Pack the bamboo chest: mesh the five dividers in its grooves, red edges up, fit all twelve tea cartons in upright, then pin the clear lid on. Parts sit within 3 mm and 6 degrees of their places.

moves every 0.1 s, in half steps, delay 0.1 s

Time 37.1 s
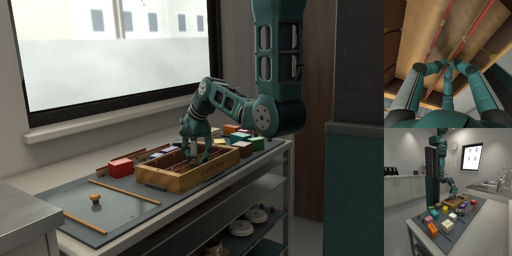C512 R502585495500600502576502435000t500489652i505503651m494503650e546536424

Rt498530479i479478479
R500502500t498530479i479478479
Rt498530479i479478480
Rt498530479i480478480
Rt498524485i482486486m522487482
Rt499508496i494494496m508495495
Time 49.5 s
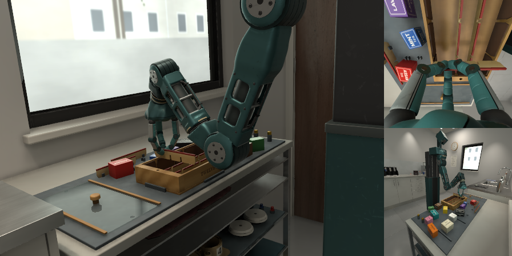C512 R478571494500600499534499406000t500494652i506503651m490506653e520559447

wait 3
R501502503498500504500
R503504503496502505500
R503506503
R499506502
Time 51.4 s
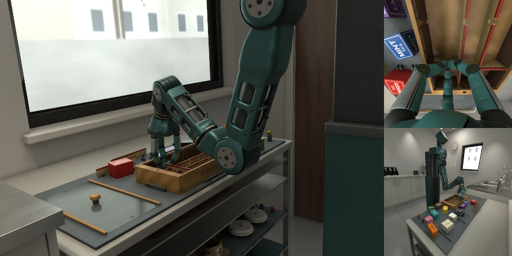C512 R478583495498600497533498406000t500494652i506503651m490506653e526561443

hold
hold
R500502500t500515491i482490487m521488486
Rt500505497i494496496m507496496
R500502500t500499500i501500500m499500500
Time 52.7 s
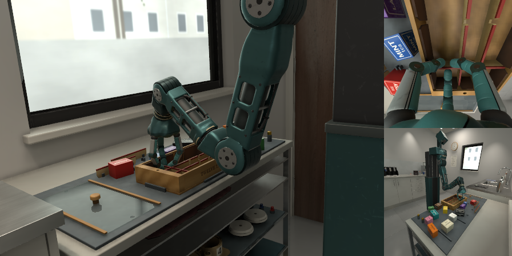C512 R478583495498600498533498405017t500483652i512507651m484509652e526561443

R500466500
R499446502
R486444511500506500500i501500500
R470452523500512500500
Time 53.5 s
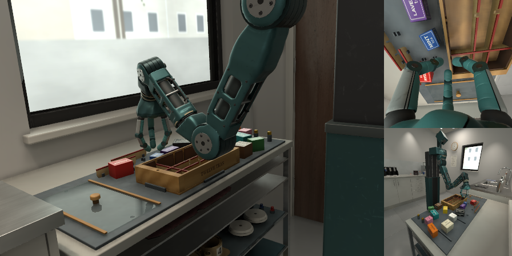C512 R467570503498600498517498401022t500480652i517510653m483510652e510553454

R402516576504540500500
R418532564504534500500
R445534543503524499500
R470526523502512501500
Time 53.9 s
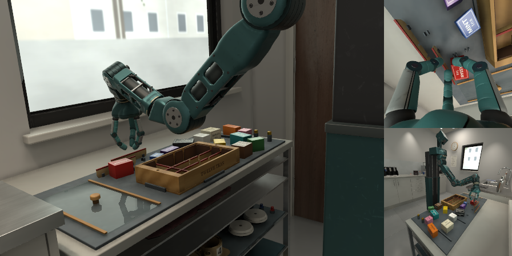C512 R446573519500600499488499401022t500480652i517510653m483510652e494538465

R487516509
R497506503504502502500
R500502500502502501500
hold
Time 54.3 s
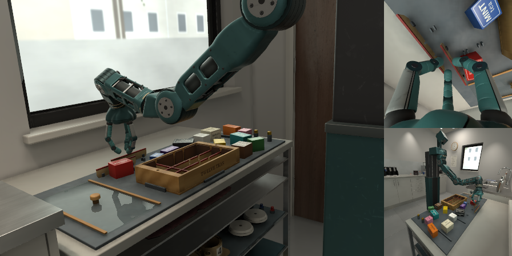C512 R442577522500600500482500402022t500480652i517510653m483510652e491534466

R500500500
hold
hold
R500506500
R499516502499498502500
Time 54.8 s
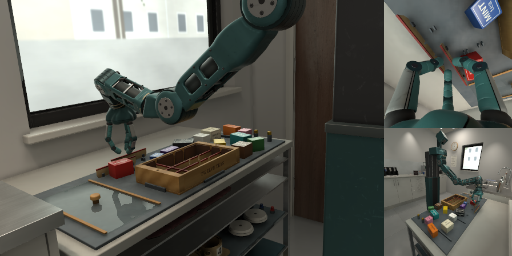C512 R442577522500600500482500402022t500480652i517510653m483510652e491534466

R501530503
R501540503t500502500i497498500m502499500
R500536500t500504500i495497500m504498500
R500522500t500504500
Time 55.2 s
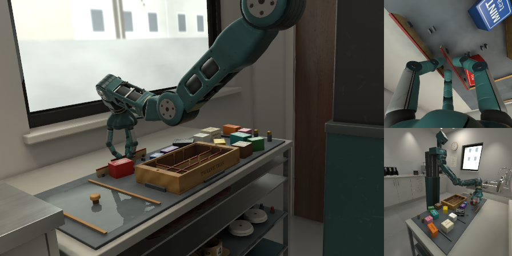C512 R442582523499600500483500402022t500481652i516509653m483510652e492535466

R500510500t500504500i495497500m504497500
Rt500504500i495497500m504497500
Rt500504500i495497500m504497500
Rt500504501i499499500m505497500
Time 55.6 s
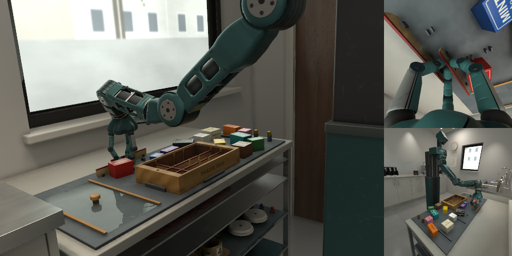C512 R442586523499600500483500402011t500486652i511506653m488507653e492535466

Rt500499500m505497500
Rm506497500
Rt500502499i496498498m503499498
Rt500514494i483490490m514492490
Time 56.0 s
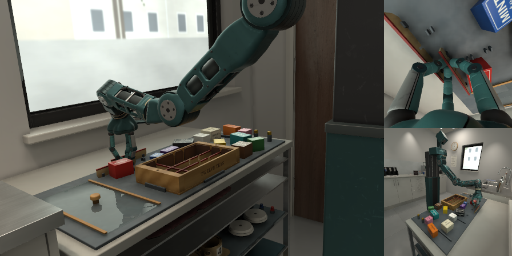C512 R442585523499600500483500402007t500487653i511506654m491505654e492535466

R500500500t500523488i471483479m526485479
R500494500t500527482i464479468m532481470
R500484500t500524483
R500462500500502500500i465480469
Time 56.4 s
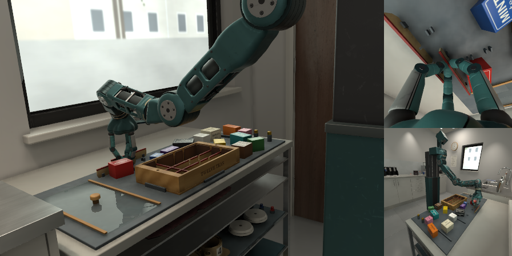C512 R442585523499600500483500402000t500494650i510506653m494503651e492535466

R501444498500504500500
R505434498500514500500
R510436498500528500500
R515454496498546499500
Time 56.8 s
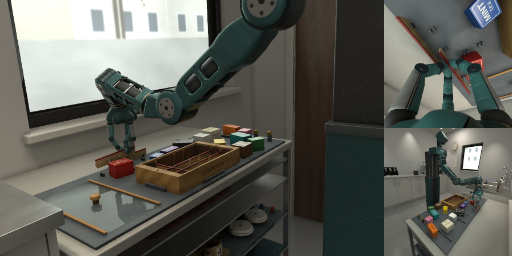C512 R443575522499600500478500402000t500494650i510506653m494503651e491533467

R520474494498560499500
R526490492498568499500
R523496497500572500500
R510500516506566507500
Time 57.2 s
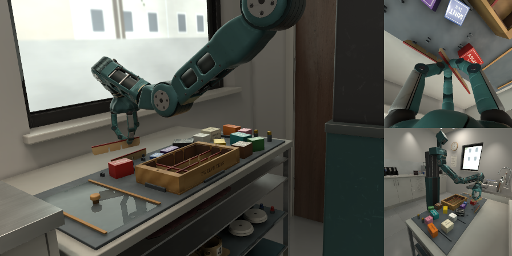C512 R447568521499600500441499419000t500494650i510506653m494503651e488529469

R497498536516556514500
R490500546517552521500
R487500549517552525500
R485502548513554530500
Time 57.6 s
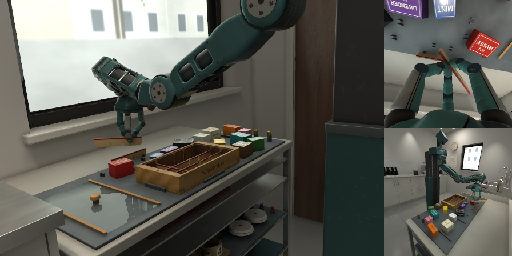C512 R447568527491599510412497452000t500494650i510506653m494503651e487524473

R486502546510558535500
R485500544508564541500
R486500540505570546500
R484498535499576550500
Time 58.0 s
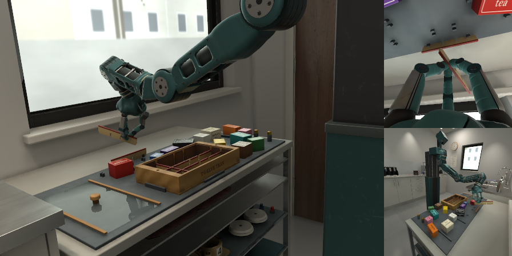C512 R443568538474593526403476492000t500494650i510506653m494503651e489521477

R487498529494580552500
R489496519490570546500
R493496510487558538500
R498494505485552533500
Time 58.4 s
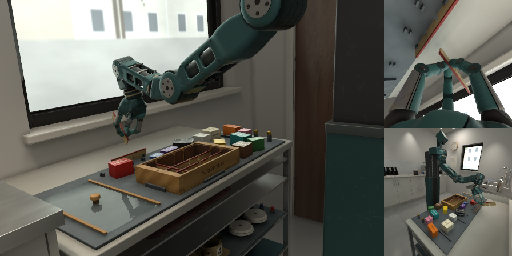C512 R440568544462583541427445542000t500494650i510506653m494503651e493523480

R500496500482550529500
R502496495479550528500
R504496491477550527500
R506496487473548525500
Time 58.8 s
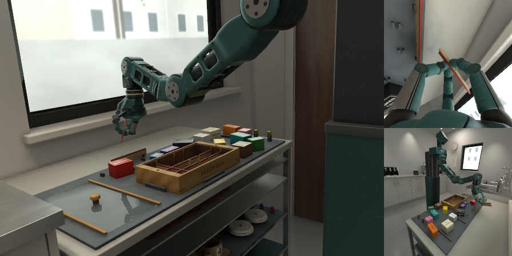C512 R439567544460580546462440571000t500494650i510506653m494503651e497526482

R509496480469550525500
R519492469455562526500
R530492454442574526500
R544492447440574521500
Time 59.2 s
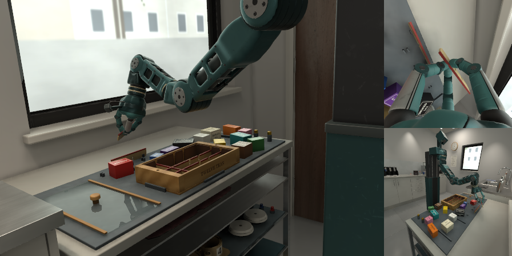C512 R442566539463583541505457590000t500494650i510506653m494503651e502530482

R554494445443566514500
R560494450451560506500
R565498455456556500500
R569502459464552497500
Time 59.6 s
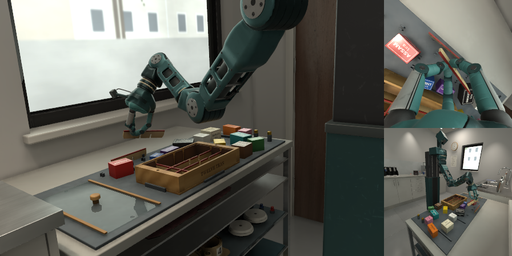C512 R452564528470593523553497584000t500494650i510506653m494503651e511538479

R572504463470550493500
R573506465475550488500
R572510467478552486500
R570512468481556485500
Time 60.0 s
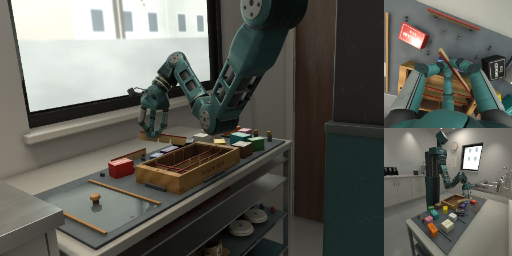C512 R468565520480597510581510558000t500494650i510506653m494503651e519546475

R569512470483558484500
R565510468485558484500
R560510470487558485500
R544510476492554490500
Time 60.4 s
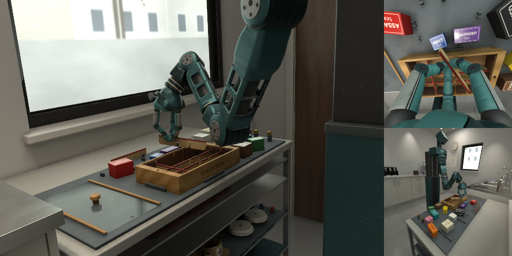C512 R483567513494600503598506518000t500494650i510506653m494503651e525552467

R528512486496546494500
R514514493498530495500
R505516498499516497500
R502512501
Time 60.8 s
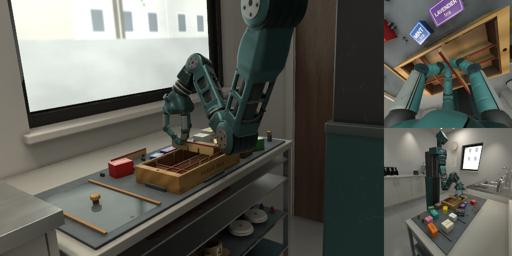C512 R490570509499600500599500485000t500494650i510506653m494503651e528556462

hold
hold
hold
hold
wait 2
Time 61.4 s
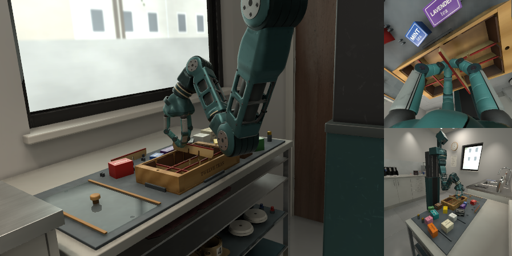C512 R490571509500600500598500483000t500494650i510506653m494503651e529557460

R496502498503502493500
R493504497505504489500
R495504498504504491500
R498508499
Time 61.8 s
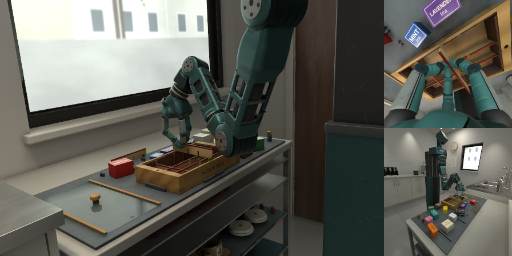C512 R489572509505600502598496481000t500494650i510506653m494503651e527557460

R500516500
R500522500
R500524500
R501526498
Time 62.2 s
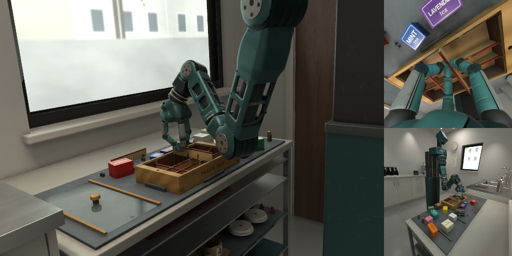C512 R490575509506600502598495480000t500494650i510506653m494503651e528557458

R500528500m530483472
R499526502
R499518502
R500510500
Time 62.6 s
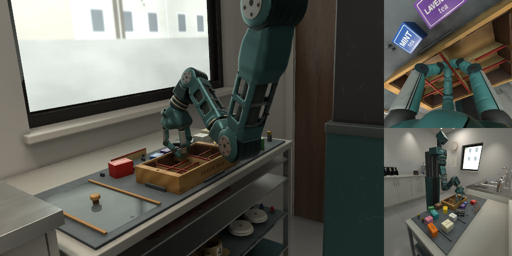C512 R490581509506600502598495480000t500494650i510506653m495503651e529559455

hold
hold
hold
R500502500t500520487i468482473m527484476
Rt500508494i481489486m514492488
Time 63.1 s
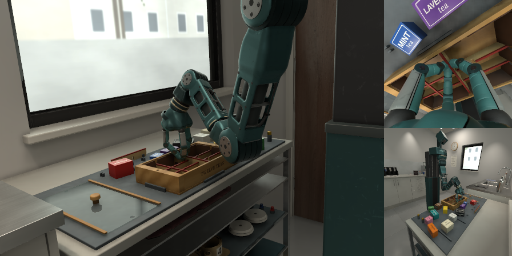C512 R490582509506600502598495480000t500494650i510506653m495503651e529559455

R500502500t500495501i498499497m498501499
Rt500490502i504502499m491505501
Ri504502500m492505502
Rt500492502i504502500m492504502
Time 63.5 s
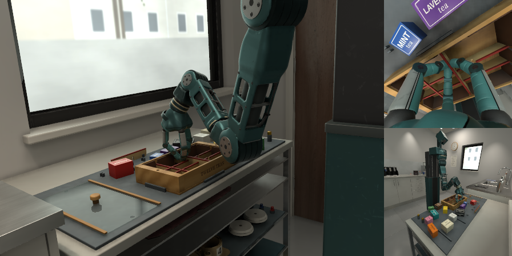C512 R490582509506600502598495480005t500490651i512507652m492505650e530559454

Rt500498501i502501500m497502501
hold
hold
R500494500
R500484500t500497500i502501500m498501500
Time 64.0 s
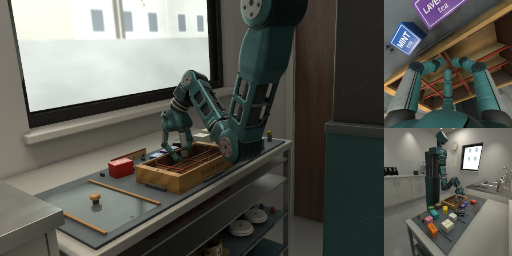C512 R490582509506600502598495480017t500484653i515508652m485508652e530559454

R497468501
R497458503500502500500
R488464512500504500500
R474476523499510502500
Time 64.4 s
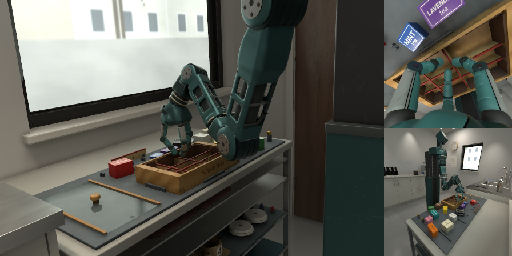C512 R489576509505600503598495480021t500481653i516509652m484509652e528558457

R450488543499518502500
R428496562498526504500
R414500577500532504500
R406500585500534504500
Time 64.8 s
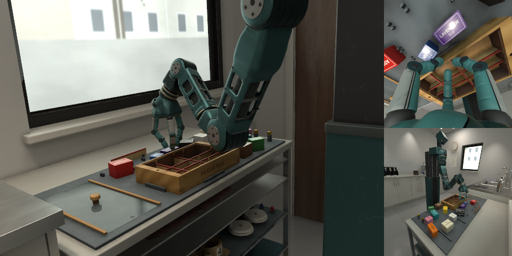C512 R480573517504600501595496468021t500481653i516509652m484509652e521553465

R404498586500534504500
R407500583502534505500
R419508571504530506500
R438514555504524506500
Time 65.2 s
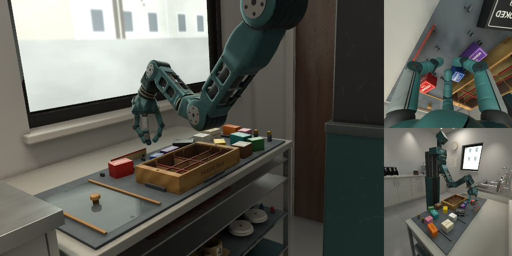C512 R460573535502600499584498446021t500481653i516509652m484509652e509540476

R460518535503516503500
R481516518
R493512506
hold
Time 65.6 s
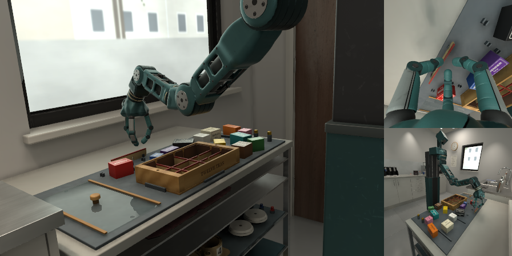C512 R450576543500600499577499436021t500481653i516509652m484509652e503532481

hold
R500500500
hold
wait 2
R500506500500502500500
